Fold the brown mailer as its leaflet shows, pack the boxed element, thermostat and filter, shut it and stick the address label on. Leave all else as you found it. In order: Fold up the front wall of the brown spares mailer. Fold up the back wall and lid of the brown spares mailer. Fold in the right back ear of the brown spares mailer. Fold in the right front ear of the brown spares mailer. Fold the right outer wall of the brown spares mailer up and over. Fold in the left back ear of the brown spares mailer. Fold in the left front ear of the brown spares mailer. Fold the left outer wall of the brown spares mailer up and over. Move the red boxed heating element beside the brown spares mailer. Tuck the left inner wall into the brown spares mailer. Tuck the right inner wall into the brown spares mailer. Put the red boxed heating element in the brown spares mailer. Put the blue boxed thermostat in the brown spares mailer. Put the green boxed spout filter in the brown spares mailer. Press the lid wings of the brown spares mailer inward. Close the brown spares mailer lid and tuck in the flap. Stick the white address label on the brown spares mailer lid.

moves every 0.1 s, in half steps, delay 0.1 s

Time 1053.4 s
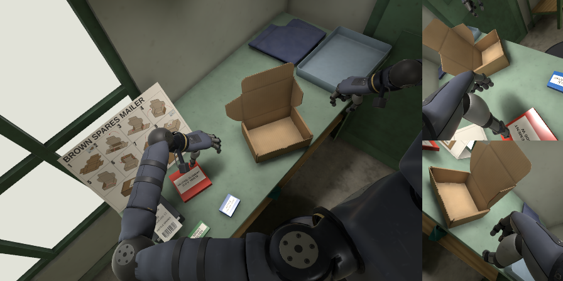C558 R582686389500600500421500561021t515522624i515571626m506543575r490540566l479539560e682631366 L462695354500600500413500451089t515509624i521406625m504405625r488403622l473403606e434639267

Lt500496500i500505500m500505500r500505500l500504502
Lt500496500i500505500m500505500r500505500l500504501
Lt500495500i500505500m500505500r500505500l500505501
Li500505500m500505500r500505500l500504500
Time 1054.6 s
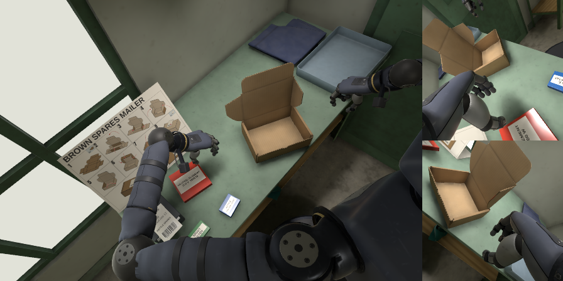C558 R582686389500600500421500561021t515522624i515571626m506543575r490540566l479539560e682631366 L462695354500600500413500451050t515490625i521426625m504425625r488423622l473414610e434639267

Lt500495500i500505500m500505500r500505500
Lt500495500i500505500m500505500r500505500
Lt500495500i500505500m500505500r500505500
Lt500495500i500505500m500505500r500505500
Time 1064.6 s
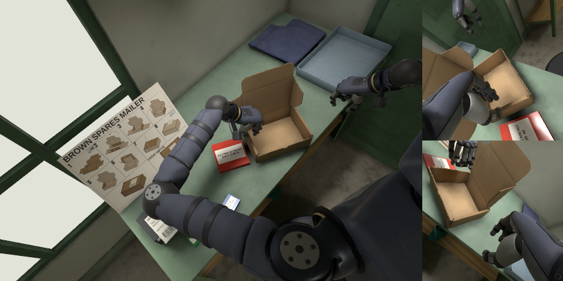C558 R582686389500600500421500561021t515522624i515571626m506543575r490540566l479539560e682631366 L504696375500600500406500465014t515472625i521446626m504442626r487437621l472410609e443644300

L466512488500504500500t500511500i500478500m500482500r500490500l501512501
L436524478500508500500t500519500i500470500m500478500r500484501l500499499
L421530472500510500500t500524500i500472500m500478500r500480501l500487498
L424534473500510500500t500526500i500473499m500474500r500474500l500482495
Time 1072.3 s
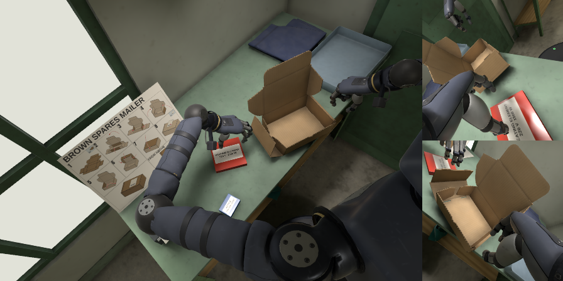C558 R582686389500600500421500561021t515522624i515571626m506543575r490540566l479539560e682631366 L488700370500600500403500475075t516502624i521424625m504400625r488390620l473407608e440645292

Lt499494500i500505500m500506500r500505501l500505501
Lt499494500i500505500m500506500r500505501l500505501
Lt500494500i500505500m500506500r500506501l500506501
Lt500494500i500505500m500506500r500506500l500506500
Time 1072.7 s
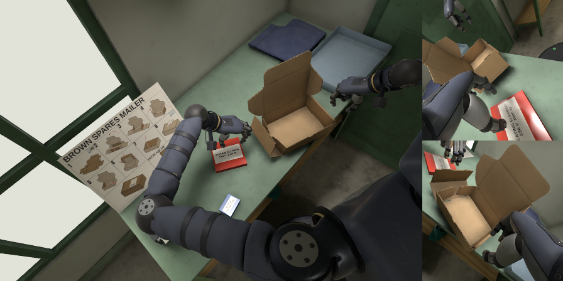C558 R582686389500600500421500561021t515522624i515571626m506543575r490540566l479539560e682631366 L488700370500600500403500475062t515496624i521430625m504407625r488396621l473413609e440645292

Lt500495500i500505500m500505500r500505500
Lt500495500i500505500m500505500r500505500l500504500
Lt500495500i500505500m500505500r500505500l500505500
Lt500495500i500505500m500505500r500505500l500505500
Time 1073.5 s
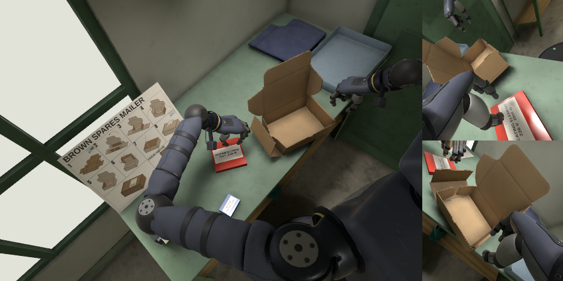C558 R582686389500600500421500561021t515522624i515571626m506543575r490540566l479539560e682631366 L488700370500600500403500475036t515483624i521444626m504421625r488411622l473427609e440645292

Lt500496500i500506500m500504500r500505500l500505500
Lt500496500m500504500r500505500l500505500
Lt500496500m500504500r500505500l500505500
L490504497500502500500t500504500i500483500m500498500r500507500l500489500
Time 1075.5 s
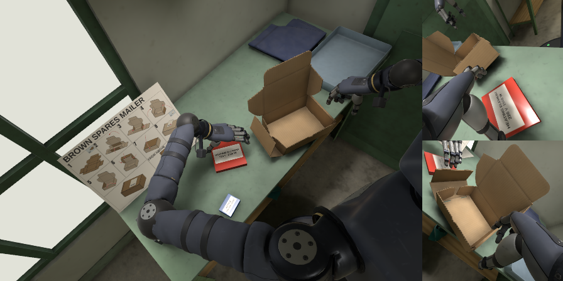C558 R582686389500600500421500561067t515498626i517594627m504566618r488550606l480539587e682631366 L479709368500600500402500478096t515536607i521371607m504370608r488370604l470377586e440649290

Rm500527502r500541506l494551507
Rm500510499r500517498l499525495
Rr500508499l501509496
Rl500506497 Li499500501m500501500
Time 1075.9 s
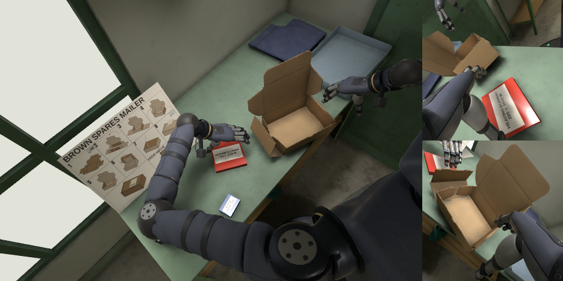C558 R582686389500600500421500561096t515488623i521606624m504606625r487606622l472600604e682631366 L479709368500600500402500478096t515536607i521371607m504370608r488370604l470377586e440649290

Lt500496504i498505505m499514506r500507504l499498498
Lt500488510i496514511m500554503r499536511l501516513
Lt500481514i495520514m501577480r501577492l505555518
Lt500481512i496518511m502562464r502577462l509579491
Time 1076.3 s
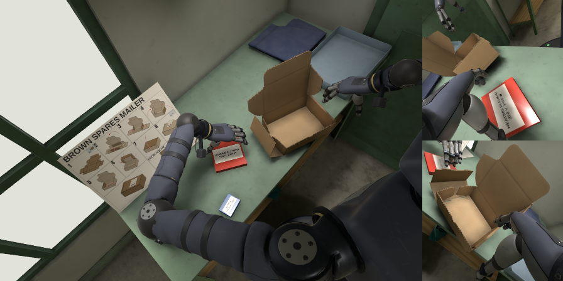C558 R582686389500600500421500561096t515488623i521606624m504606625r487607622l472604602e682631366 L479709368500600500402500478096t515525617i517383618m505427609r488415614l472401602e440649290

Lt501487506m501530465r502545453l507561460
Lt500494502l503525461
Lm501502494r501502491l501503482
Lr500500498l501500497
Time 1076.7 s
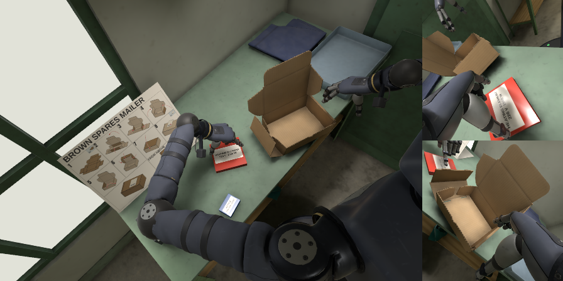C558 R582686389500600500421500561096t515488623i521606624m504606625r487607622l472604602e682631366 L479709368500600500402500478072t515512623i515394624m506456575r490460567l478461563e440649290

R489506496499506498500t500512501i500493501m500492500r500492500l501495503 L500498500502500496500t500487502i500507502r500500499l501500496
R469516486494520495500t500516501i500488501m500488500r500488500l501491505 L500494497505496486500t500482502i500512502
R450524478491530492500t500514501i500489501m500488500r500490499l501491504 L498492494506492478500i500512501
R442526474490532490500t500512500i500492499m500488500r500490499l500490504 L496492495508492474500t500491500i500511500
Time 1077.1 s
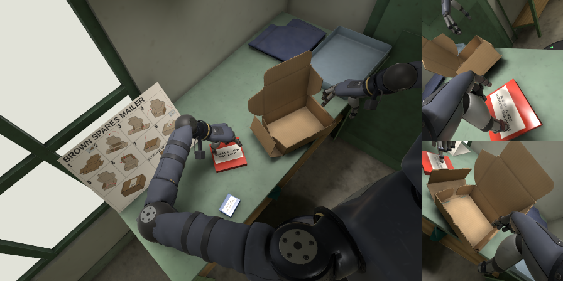C558 R576689387503600496429505571077t515502624i521593626m504595625r487596622l473594607e673634375 L480707368509600503403509476050t516496625i515406626m506456575r490460566l479461560e440650287

R442528474490532490500t500513500i500492499m500488500r500489500l500487502 L498494494509492476500i500504500
R446528476490534490500t500512500i500491499m500488500r500487500l499488501 L501492494507492477500i500504500
R453534478488530491500t500511500i500489500m500488500r500488500l500491499 L501490494507494477500t500497500m500500499e497508477
R465548484488522491500t500509500i500488500m500488500r500488500l500491499e430524530 L501492494509494476500t500487499i500512500m500500497r500500498l500499498
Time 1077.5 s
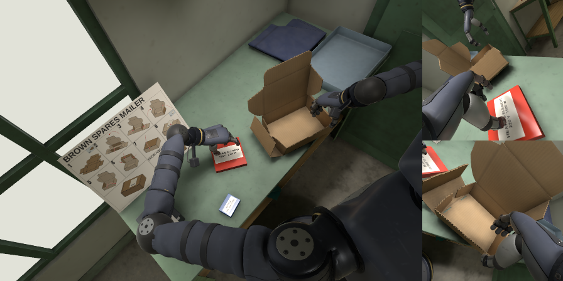C558 R566694382507599488446514583053t515515624i521584625m504582625r487583621l473579610e657639386 L480706367524597509407526472043t516492625i515412626m506456575r490460566l479461560e439653283

R480560490490512493500t500509500i500488500m500488500r500488500l500490500 L501494494508492474500t500499500i500501500m500501500r500500499l500499500
R492566496491506494500t500509500i500488500m500488500r500488500l500488500 L501494494506492475500t500504500i500499500m500500501r500500501l500500501
R499572498492502496500t500510500i500488500m500488500r500488500l500490500 L501492494507492477500r500500501
R501572502495500496500t500509500i500489500m500495500r500495500l500495500 L502492493509492476500
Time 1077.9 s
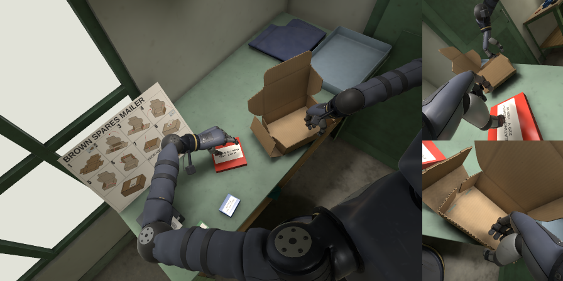C558 R562709380511597479455524586022t515528625i521566626m504564626r487565622l473565609e646647389 L481704366542589517417546469040t515491625i515415626m506456574r490460566l478461560e440656277

R500558500496498498500t500504500i500494500m500496500r500495500l500497500 L502494493509492476500
R500528500t500501499i500499499 L501494494507492477500
R500506500t501509497i500495498m500495499 L501494494505494481500
Rt500503499i500498499m500499499
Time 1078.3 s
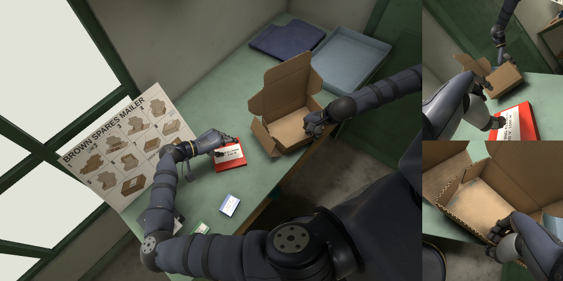C558 R562717380512597477454526585012t515533624i521561625m504560626r487561622l472562609e646650388 L482702365554581524426559468041t515492625i515415626m506456574r490460566l478461560e440660273

Rt501508498i500495499m500498499r500497500l500498500 L500500500500500497500
Rt501513495i500493498m501497498r500499500l500499500
Rt501514495r500495500l500497500 L500500500
R500500500t502519492i499489496m500496498l500496500
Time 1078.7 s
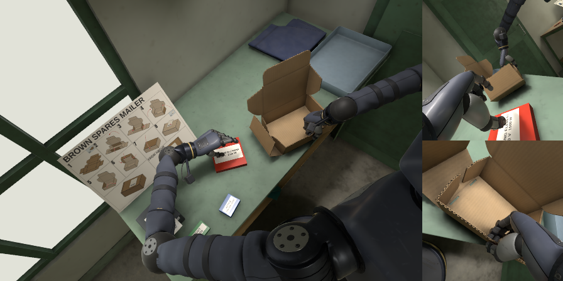C558 R562717380512597477454526585001t516541622i521556624m504557624r487558622l472560609e646650388 L482702365556579525428561468041t515492625i515415626m506456574r490460566l478461560e441661273

R500502500t504530483i499482492m500492497
Rt505532480i499480490m500491496
R500504500t505533480i497479490m501490496r501493497l500498500
Rt504533480
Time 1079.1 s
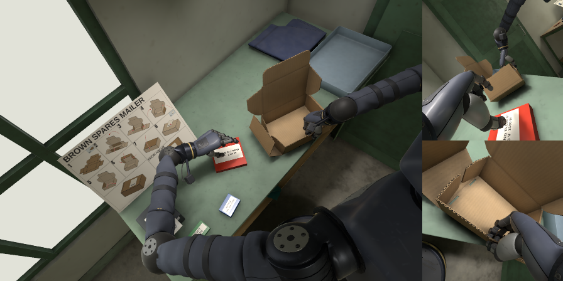C558 R562717380512597478454525585000t516543622i521556624m504556624r487555622l472556609e646651388 L482702365556579525428561468041t515492625i515415626m506456574r490460566l478461560e441661273

R502506499i498478490
Ri497479490r501495498
R500508497
hold
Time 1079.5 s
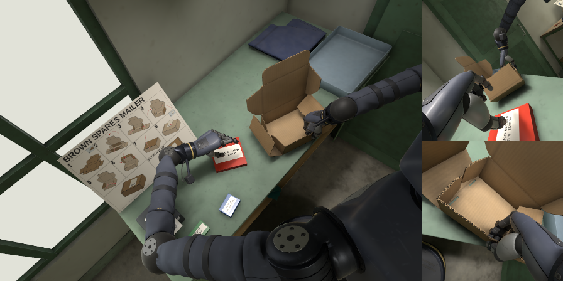C558 R562717380512597478454525585000t516542622i521555624m505555624r488554621l473555609e646651388 L482702365556579525428561468041t515492625i515415626m506456574r490460566l478461560e441661273

R503510498
R503512498
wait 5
R489512496498502497500
R477512493e467506510
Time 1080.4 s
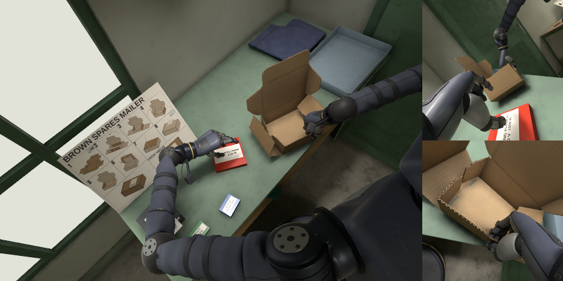C558 R562717380511597478454525585000t516542622i521555624m505555624r488554621l473555609e646651388 L482702365556579525428561468041t515492625i515415626m506456574r490460566l478461560e441661273

R468512491497502500500e460506510
R466512491497504500500
R467512490
R467510490499502498500
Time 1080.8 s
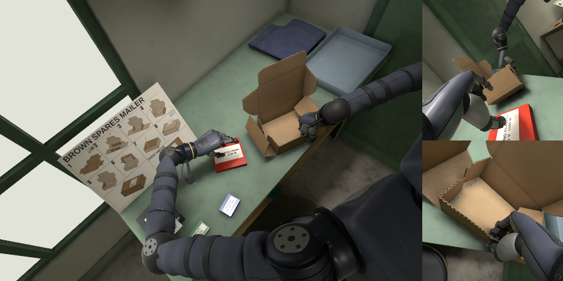C558 R555717379511597478456525586000t516542622i521555624m505555624r488553621l473555609e637652391 L482702365556579525428561468041t515492625i515415626m506456574r490460566l478461560e441661273

R468510491499502498500
R468510491
R478510494
hold
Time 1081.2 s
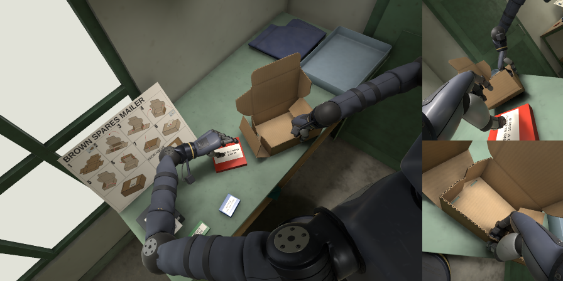C558 R549717377511597478457525587000t516542622i521555624m505555624r488553621l473555609e631653392 L482702365556579525428561468041t515492625i515415626m506456574r490460566l478461560e441661273

R499510498
hold
Rt506534479i499479489m500508500l499501500
Rm501509499
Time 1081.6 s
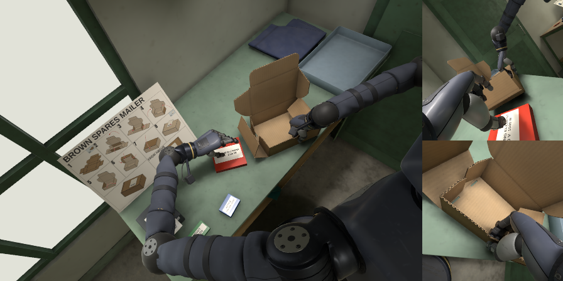C558 R549717377511597478457525587000t516542622i521555624m505555623r488553621l473555609e631653392 L482702365556579525428561468041t515492625i515415626m506456574r490460566l478461560e441661273

Rm501511500
Rt506533480i500478489m501518505l499500500
Rm501518505
R500510500499502498500m501519503
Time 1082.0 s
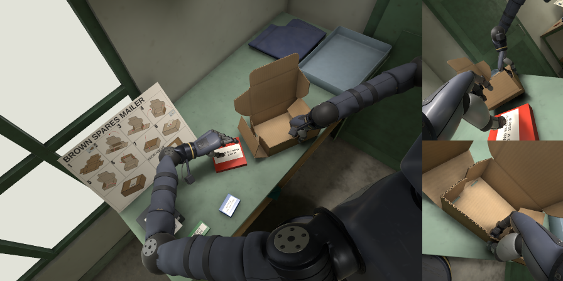C558 R549717377511597478457525587007t515543622i520555624m506573626r488553621l472555609e631654392 L482702365556579525428561468041t515492625i515415626m506456574r490460566l478461560e441661272

Rm501520501
Rm501520500
Rm501519498
Rm501516496
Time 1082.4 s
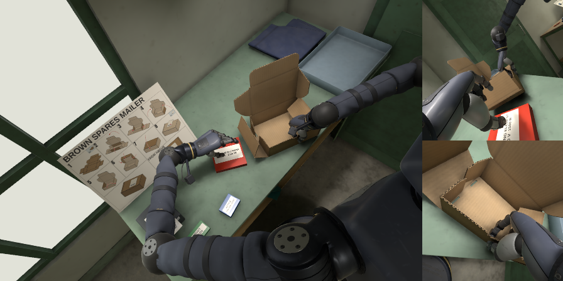C558 R549717377511597477458525587021t515543622i520555624m507602628r488554621l472555609e631654392 L482702365556579525428561468041t515492625i515415626m506456574r490460566l478461560e441661273

hold
hold
R500516500
R500522500 L502502503502500499500
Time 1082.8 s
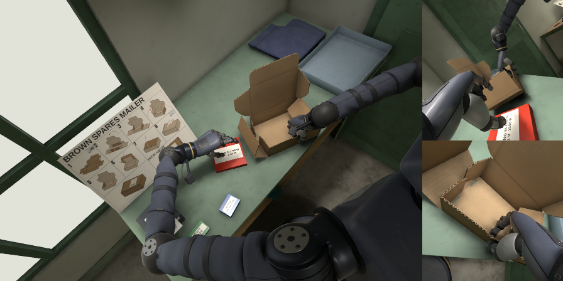C558 R549717377511597478458525587026t515543622i520555624m508612624r488553621l472555609e631654392 L482702365556579525428561468041t515492625i515415626m506456574r490460566l478461560e441661273

R500528497 L521510514502502496500e514528512
R500532497 L538520527502502493500e523544523
R502532499 L545528533503504490500e525540529
L544526534504504492500
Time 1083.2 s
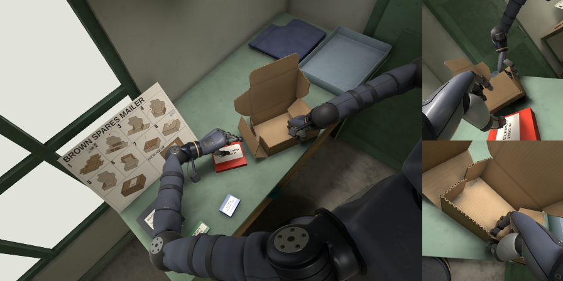C558 R549718377510597478458524587026t515542622i520554623m508612624r488553621l472555609e631654391 L489705368560576526430565471041t515492625i515415626m506456574r490460566l478461560e445668277

L542512529502502493500
L537500522
L535494519500500497500
L535494519500500497500
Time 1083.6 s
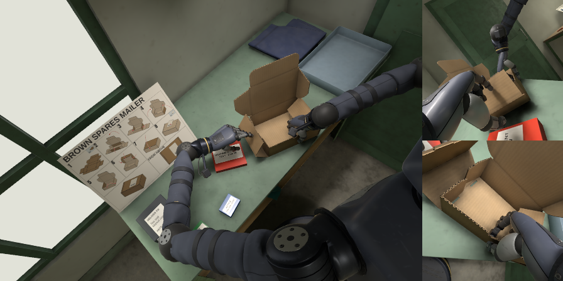C558 R548718377510597478458524587026t515542622i520554623m508612624r488552621l472555609e631654391 L497706372563574526432568472041t515492625i515415626m506456574r490460566l478461560e447671280

L536494521502500496500
L535496519
L535502519500498497500e508506514
L535506519500500497500e509506516
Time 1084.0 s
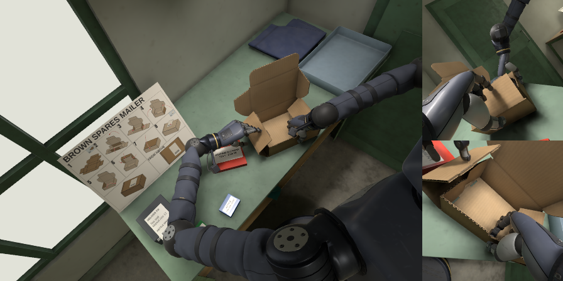C558 R548718377510597478458524587026t515542622i520554623m508612624r488552621l472555609e631654391 L505704376564572527433570473041t515492625i515415626m506456574r490460566l478461560e449673283

L536510521500500497500e513510518
L536514521e513514518
L535518519498500501500e512512516
L532518519496500505500e511506517
